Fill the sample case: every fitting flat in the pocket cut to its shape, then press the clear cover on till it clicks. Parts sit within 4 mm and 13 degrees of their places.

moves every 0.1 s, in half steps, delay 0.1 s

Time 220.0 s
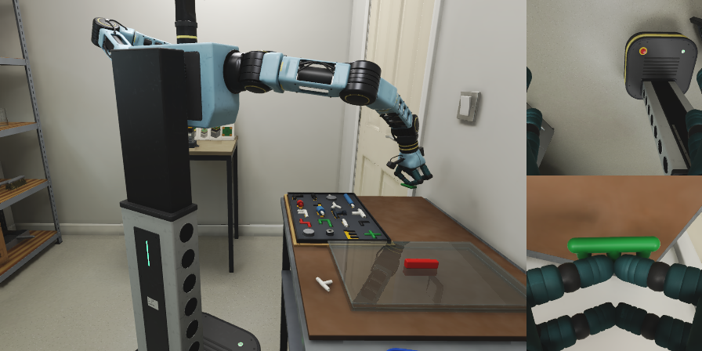C517 R632590520531595511464500593000t519492609i519508610m481506608r481495608e562505467 L419536620500600500587500450112t519566631i519434631m481434631r481566631e351464588

R379498375491514528500
R377500373494516521500e436458397
R374500371496518513500e424454399
R374500371499520504500e407450398
R372498370501520496500e392442403
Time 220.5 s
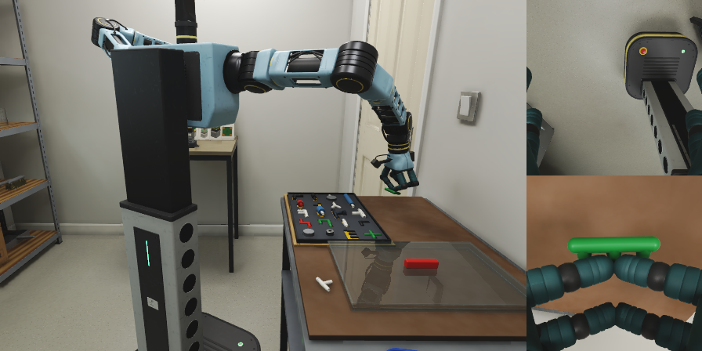C517 R606588494515599503474500597000t519492609i519508610m481506608r481495608e550496446 L419536620500600500587500450112t519566631i519434631m481434631r481566631e351464588

R374498370504522487500e379438413
R374496370504522479500e365436422
R377498375503524473500e357448435
R385506384503522471500e348474443
R402522405503520473500e367502456
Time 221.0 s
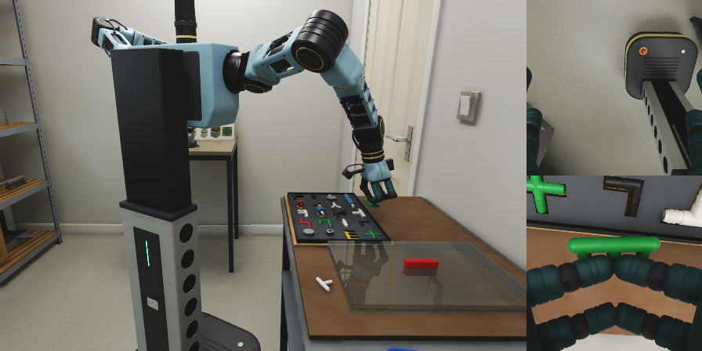C517 R582588467526597502489501599000t519492609i519508610m481506608r481495608e525484428 L418536620500600500587500450112t519566631i519434631m481434631r481566631e351464588

R425540430504516477500e408516471
R450548456504510485500e451526484
R471548475501506492500e480532491
R486536488
hold
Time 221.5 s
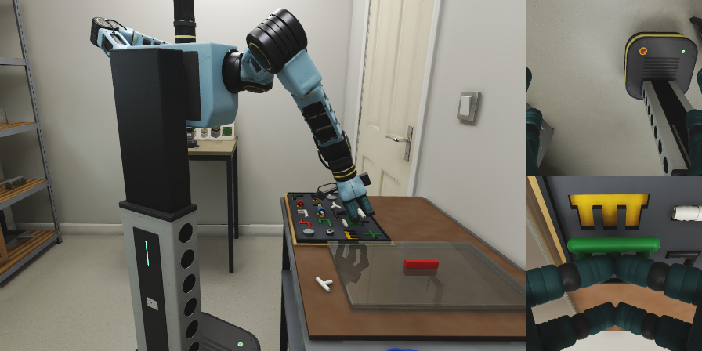C517 R567595453540592501500499600000t519492609i519508610m481506608r481495608e507487422 L418536620500600500587500450112t519566631i519434631m481434631r481566631e351464588

R498508498t500505497i500491492
hold
hold
hold
hold
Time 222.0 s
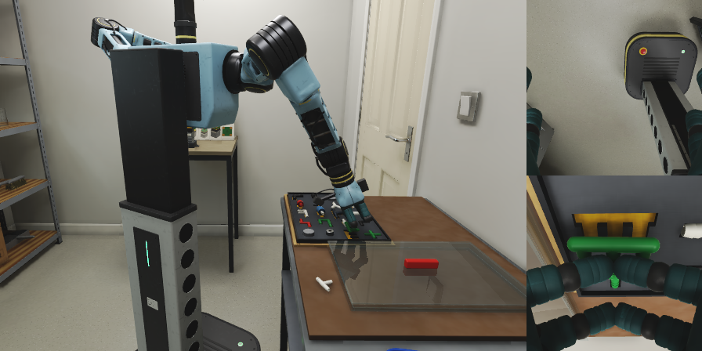C517 R567597453540591500501500600000t519492610i519507609m481506608r481495608e506489422 L418536620500600500587500450112t519566631i519434631m481434631r481566631e351464588

hold
R500500500
R502500500
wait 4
R500504500499500494500e498506498
R500508500500500490500e493512497
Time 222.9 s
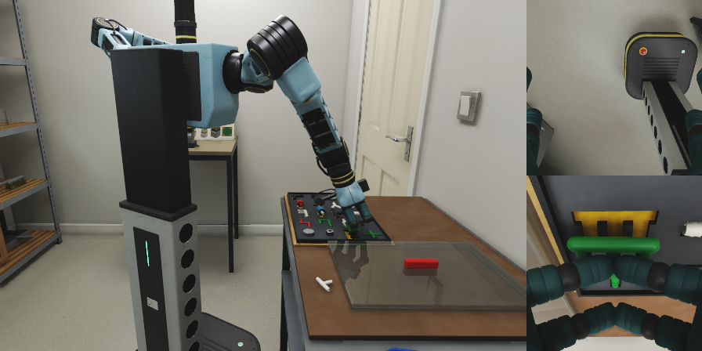C517 R567598453540591500501500600000t519492610i519507609m481506608r481495608e507489422 L418536620500600500587500450112t519566631i519434631m481434631r481566631e351464588

R500508502e493514497
hold
hold
hold
hold
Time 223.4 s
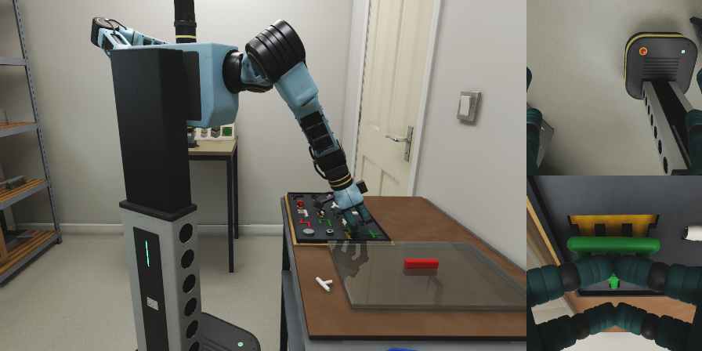C517 R567599453544590500501500600000t519492610i519507609m481506608r481495608e506491421 L418536620500600500587500450112t519566631i519434631m481434631r481566631e351464588

R500500498t500503498i500495496m500497498r500503498
R500502498t500499500i500499500m500499500r500499500
Rt500498500i500502500m500502500r500498500
R500498500t500495500i500505500m500504500r500496500
R500494500t500494500i500507500m500506500r500493500
R500492500m500506501
R500486500
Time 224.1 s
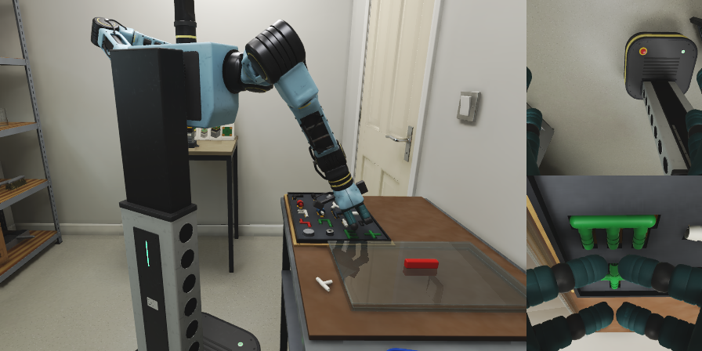C517 R567599453544590500501500600008t519488610i519511609m481510608r481490608e506491421 L418536620500600500587500450112t519566631i519434631m481434631r481566631e351464588

R502478500
R502468500500500502500t500500499r500499500
R504462499499498504500e521448515
R518452497499500516500e559416535
R534450498499500531500r500499500e602392564
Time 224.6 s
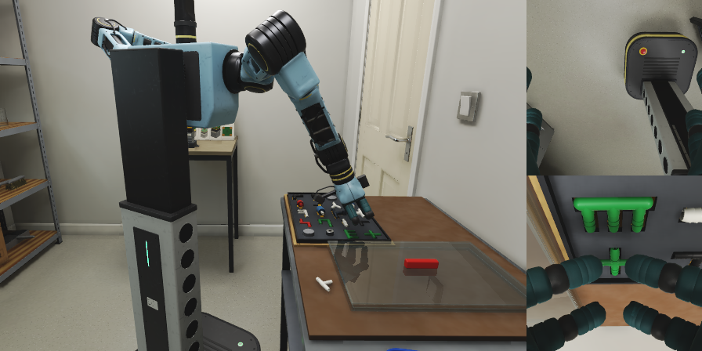C517 R568595453544590500501500600013t519486609i519514609m481514609r481486609e506485422 L418536620500600500587500450112t519566631i519434631m481434631r481566631e351464588

R545462500501500540500e641388598
R552482505500500545500e647416609
R550496510501502540500e612464582
R544502509502502534500e566506539
R530500507504502524500
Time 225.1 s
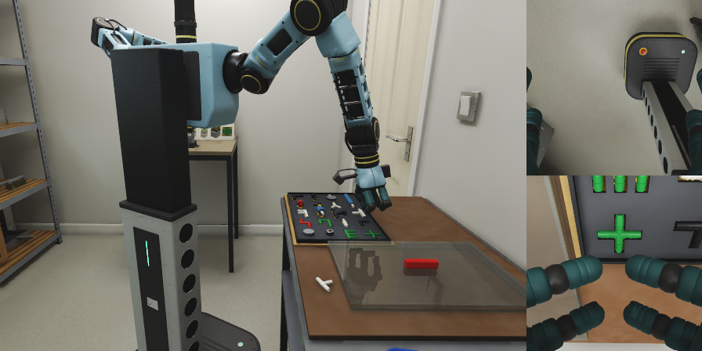C517 R574587452522598499500502600013t519486609i519514609m481514609r481485609e530467438 L418536620500600500586500450112t519566631i519434631m481434631r481566631e351464588

hold
hold
R498498500500500502500
hold
hold
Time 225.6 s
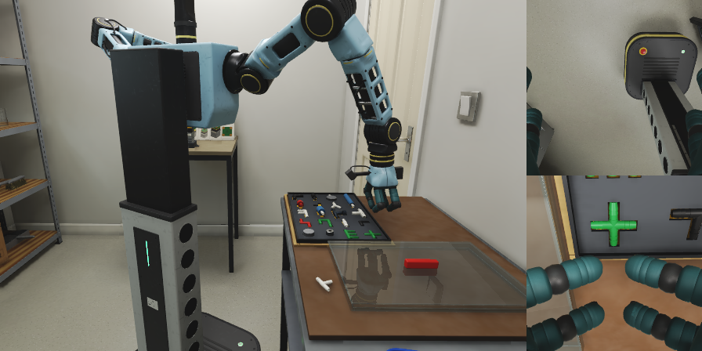C517 R579588453509600500501500600013t519486609i519514609m481514609r481485609e534470439 L418536620500600500587500450112t519566631i519434631m481434631r481566631e351464588

R498502498499500494500
R498498498500502490500
R512478498501504492500
R535454500501506496500
R571442500500512500500
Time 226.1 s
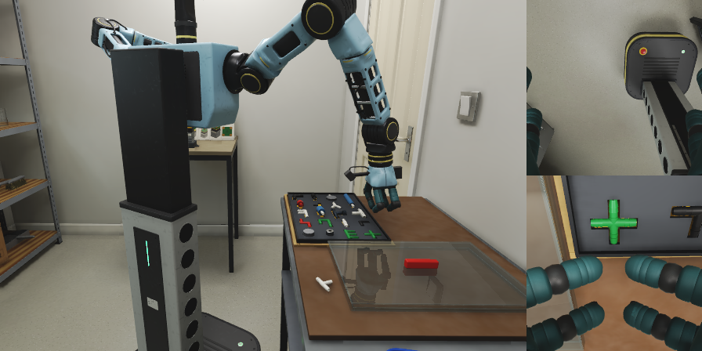C517 R580587453512599500501500600013t519486609i519514609m481514609r481485609e534468440 L418536620500600500587500450112t519566631i519434631m481434631r481566631e351464588

R602442503501518504500
R627452505501522506500
R635462505501522508500e555558515
R623472505501520506500e556560519
R602478503501518504500
